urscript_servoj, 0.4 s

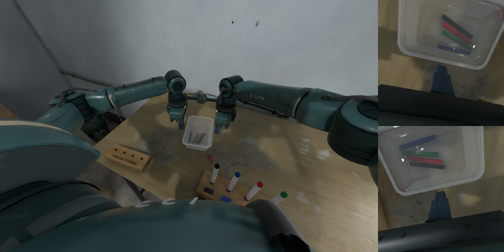R joints 92 -12 -112 49 -71 72 132, 511 108 59, -2 6 -100, 96 28 0, 0. L joints 60 52 -64 101 74 -91 -30, 467 256 59, 3 -6 -100, -96 -28 -1, 0. Torso joints 286. Base. Camera 102 36 496, 62 31 -72, 45 -89 0
servoj([1.5975, -0.2160, -1.9532, 0.8569, -1.2366, 1.2532, 2.3020]) # right
rq_move(255) # right
servoj([1.0465, 0.9066, -1.1111, 1.7569, 1.2930, -1.5959, -0.5187]) # left
rq_move(255) # left
set_torso([0.286])
set_base([0.000, 0.000, 0.0000])

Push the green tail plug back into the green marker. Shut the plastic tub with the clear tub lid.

servoj([1.7451, -0.1221, -1.9223, 0.9919, -1.1665, 1.3157, 2.3220]) # right
rq_move(162) # right
servoj([1.1608, 0.9903, -1.0630, 1.8213, 1.4269, -1.7156, -0.5209]) # left
rq_move(153) # left
